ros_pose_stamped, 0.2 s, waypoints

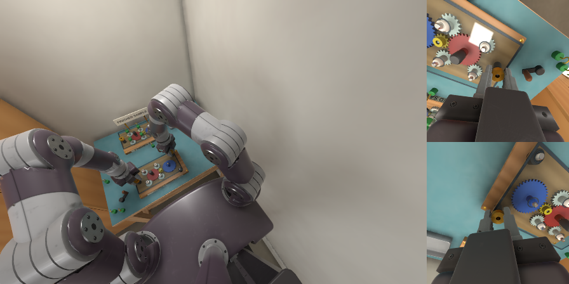R 441 -35 61, 0 -1 -100, -66 75 0, 25. L 385 177 62, 0 0 -100, -29 96 0, 25. Base. Camera 1 -37 770, 44 -28 -85, -54 -84 0
right_pose: {position: {x: 0.4408, y: -0.0350, z: 0.0608}, orientation: {x: 0.353, y: -0.935, z: 0.002, w: 0.002}}
right_gripper: {position: 0.0250}
left_pose: {position: {x: 0.3853, y: 0.1775, z: 0.0616}, orientation: {x: 0.149, y: -0.989, z: 0.001, w: 0.002}}
left_gripper: {position: 0.0250}
base: {forward: 0.0000, left: 0.0000, turn_left: 0.000}

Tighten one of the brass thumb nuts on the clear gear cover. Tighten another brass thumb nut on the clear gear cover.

right_pose: {position: {x: 0.4410, y: -0.0336, z: 0.0606}, orientation: {x: 0.360, y: -0.933, z: 0.000, w: 0.000}}
right_gripper: {position: 0.0360}
left_pose: {position: {x: 0.3856, y: 0.1778, z: 0.0615}, orientation: {x: 0.150, y: -0.989, z: 0.004, w: 0.000}}
left_gripper: {position: 0.0360}
base: {forward: 0.0002, left: 0.0000, turn_left: 0.000}
